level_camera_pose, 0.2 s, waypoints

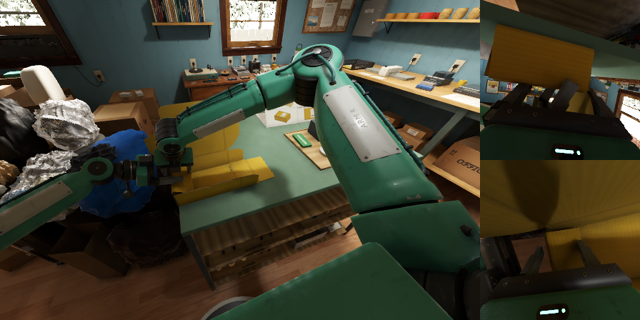R -232 422 416, -25 93 29, 94 16 30, 69. L -231 405 415, 83 35 43, -47 1 89, 110. Base. Head -20 41. Camera 488, 0 66 75, 100 0 0
R442606354475593529594516530069 L442601354583535543453501589110 B500500500 E500500

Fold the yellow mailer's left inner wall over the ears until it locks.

R442606354475592528594517529069 L442602354583536543454500589110
